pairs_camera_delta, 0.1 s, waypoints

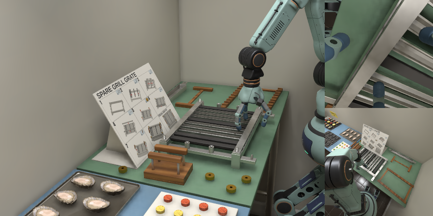R 338 54 1371, 7 93 37, -91 -10 40, 94, tips 0 -48 146, 53 30 146, -49 28 147. Base. Camera 664, -4 -93 -38

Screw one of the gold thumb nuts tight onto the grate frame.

position x=+0 y=-11 z=-4 rotation rx=-0.7 ry=+0.2 rz=-0.5 grip=-13 thumb thumb_x=+0 thumb_y=+0 thumb_z=+0 index index_x=-12 index_y=-6 index_z=+0 middle middle_x=+7 middle_y=-4 middle_z=+0 | base forward=+0 left=+0 turn_left=+0.0
